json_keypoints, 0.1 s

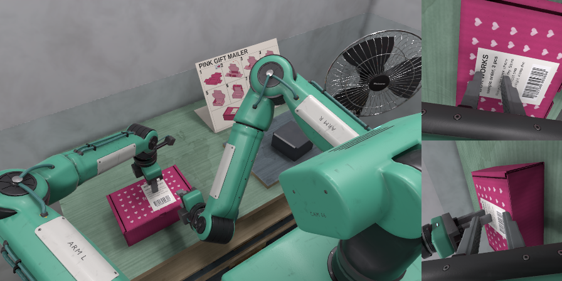R 513 57 126, 88 0 -48, -48 0 -88, 32. L 637 105 93, 1 0 -100, -100 0 -1, 28. Base. Camera 5 256 866, 63 -37 -68, -52 -85 -2
{"right": {"points": [408.0, 56.4, 183.2, 525.8, 56.7, 148.7, 500.8, 56.8, 102.9]}, "left": {"points": [635.6, 105.6, 212.9, 612.5, 105.4, 92.7, 660.9, 105.4, 93.1]}, "base": [0.0, 0.0, 0.000]}

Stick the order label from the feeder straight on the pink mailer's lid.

{"right": {"points": [411.1, 2.4, 203.5, 530.1, 2.3, 171.0, 502.7, 2.5, 120.8]}, "left": {"points": [625.9, 105.4, 221.5, 602.0, 105.1, 101.5, 650.5, 105.1, 101.6]}, "base": [0.1, -0.1, 0.000]}
